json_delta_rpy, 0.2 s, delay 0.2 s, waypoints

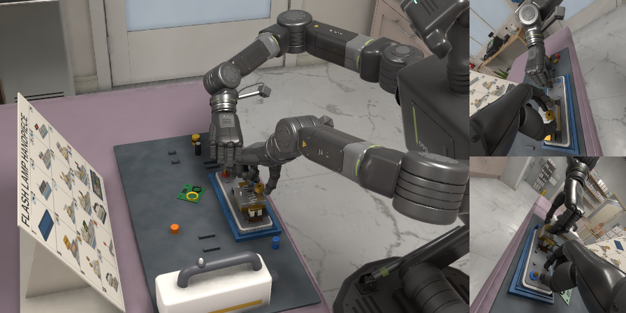R 524 -206 54, 7 26 -96, 21 94 27, 3, tips 15 34 124, 16 60 125, 7 43 74, -10 40 66, -21 39 59. L 502 -87 102, 0 0 -100, -38 93 0, 27, tips 15 -25 124, 24 -68 125, 6 -67 125, -10 -40 66, -21 -39 59. Camera 922 867 950, -28 -75 -60, -94 33 3

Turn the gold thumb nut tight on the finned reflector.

{"right": {"position": {"x": -0.5, "y": -0.6, "z": -10.6}, "rotation": {"roll": 0.0, "pitch": 0.6, "yaw": 0.3}, "grip": 0.19, "thumb": {"thumb_x": 0.1, "thumb_y": -15.8, "thumb_z": 2.7}, "index": {"index_x": -0.1, "index_y": 0.4, "index_z": 0.1}, "middle": {"middle_x": 0.0, "middle_y": -0.1, "middle_z": 0.0}, "ring": {"ring_x": -0.1, "ring_y": 0.8, "ring_z": -0.5}, "little": {"little_x": -0.2, "little_y": -0.4, "little_z": 0.3}}, "left": {"position": {"x": 1.1, "y": -0.1, "z": -0.9}, "rotation": {"roll": -0.1, "pitch": 0.2, "yaw": 1.0}, "grip": 0.27, "thumb": {"thumb_x": 0.0, "thumb_y": -1.5, "thumb_z": 0.0}, "index": {"index_x": 0.0, "index_y": 2.0, "index_z": 0.0}, "middle": {"middle_x": 0.0, "middle_y": 2.0, "middle_z": 0.0}, "ring": {"ring_x": 0.0, "ring_y": 0.0, "ring_z": 0.1}, "little": {"little_x": -0.4, "little_y": 0.0, "little_z": -0.6}}}
